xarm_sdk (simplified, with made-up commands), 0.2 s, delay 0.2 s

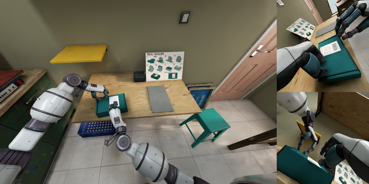R 559 136 917, 88 14 -45, 44 14 89, 16, tips 22 38 154, 30 75 154, 6 75 154. L 672 257 895, 0 -2 -100, -38 93 -2, 23, tips 22 -36 152, 30 -79 154, 6 -81 154. Base. Head -4 47. Camera 168 -6 1489, 68 -5 -73, -7 -100 0
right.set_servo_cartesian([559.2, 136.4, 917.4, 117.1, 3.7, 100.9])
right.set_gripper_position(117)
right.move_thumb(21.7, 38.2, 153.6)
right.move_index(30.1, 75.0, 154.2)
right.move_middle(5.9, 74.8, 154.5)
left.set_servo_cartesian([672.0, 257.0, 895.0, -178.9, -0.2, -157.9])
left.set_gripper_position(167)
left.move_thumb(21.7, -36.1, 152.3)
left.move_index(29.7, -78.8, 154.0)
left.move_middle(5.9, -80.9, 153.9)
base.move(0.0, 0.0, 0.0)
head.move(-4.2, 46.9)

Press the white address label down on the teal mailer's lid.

right.set_servo_cartesian([540.7, 58.2, 936.0, 117.1, 3.7, 100.8])
right.set_gripper_position(95)
right.move_thumb(21.1, 40.6, 153.3)
right.move_index(30.0, 74.9, 154.3)
right.move_middle(5.9, 75.4, 154.4)
left.set_servo_cartesian([677.9, 213.5, 912.6, -178.5, -0.2, -157.9])
left.set_gripper_position(203)
left.move_thumb(20.9, -33.4, 152.9)
left.move_index(29.7, -82.5, 154.5)
left.move_middle(5.9, -82.2, 154.7)
base.move(0.1, -0.1, 0.0)
